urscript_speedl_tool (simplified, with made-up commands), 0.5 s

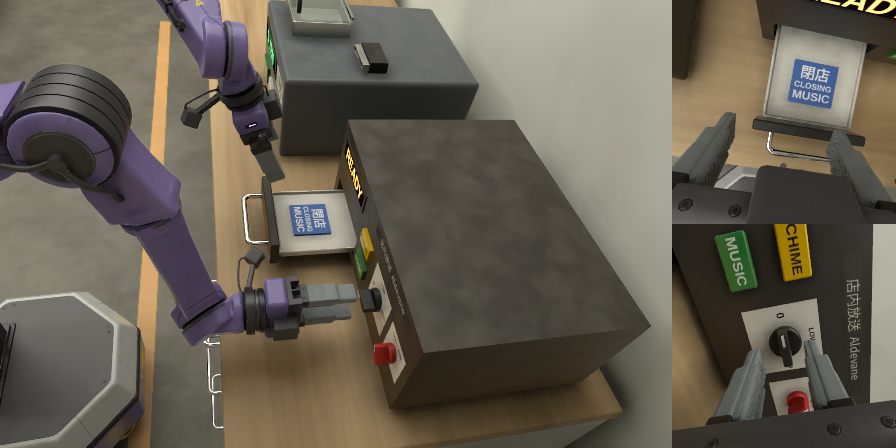R 107 637 405, 98 0 19, 0 -100 0, 40. L -29 567 649, 37 93 7, 19 0 -98, 91. Camera 735, 11 74 66, 99 -14 0

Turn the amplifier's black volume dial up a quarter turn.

right: speedl(in_tool([-0.002, 0.002, 0.051, 0.00, 0.00, 0.00]), a=5)
right: rq_move(161)
left: speedl(in_tool([0.000, 0.000, 0.000, 0.00, 0.00, 0.00]), a=5)
left: rq_move(7)
